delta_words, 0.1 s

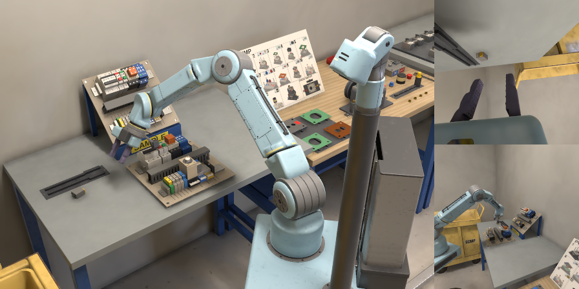R -333 960 1374, -46 77 -44, 71 2 -70, 43. Base. Camera 1089, -2 55 83, 100 3 0

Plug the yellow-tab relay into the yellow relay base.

R left 52 down 7 near 7 tipaway 2 ccw 2 tipright 2 B500500500
